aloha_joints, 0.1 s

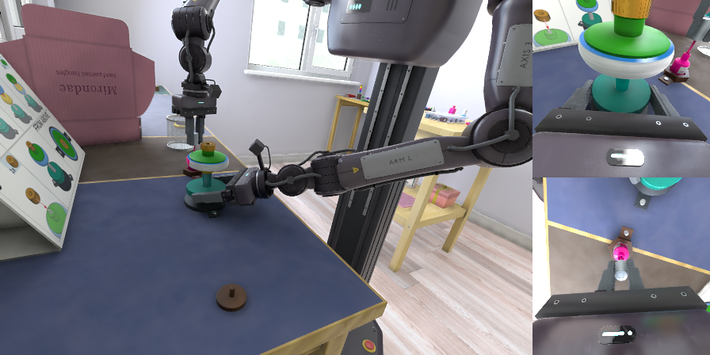R joints 93 60 -126 109 -57 -8 -145, 397 -290 944, 0 1 -100, 98 19 0, 18. L joints 12 18 -68 77 10 2 -158, 442 -126 877, 60 -74 -31, -78 -63 0, 90. Torso joints 885. Base. Camera 720 385 1173, -61 -68 -40, -77 62 12
[0.203, 0.308, -1.182, 1.347, 0.170, 0.039, -2.756, 0.82, 1.622, 1.042, -2.196, 1.897, -0.995, -0.146, -2.529, 0.17, 0.885, 0.000, 0.000, 0.000]

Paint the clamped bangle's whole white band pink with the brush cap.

[0.204, 0.306, -1.181, 1.344, 0.167, 0.042, -2.753, 0.76, 1.668, 1.040, -2.168, 1.925, -1.069, -0.119, -2.492, 0.11, 0.885, 0.000, 0.000, 0.000]
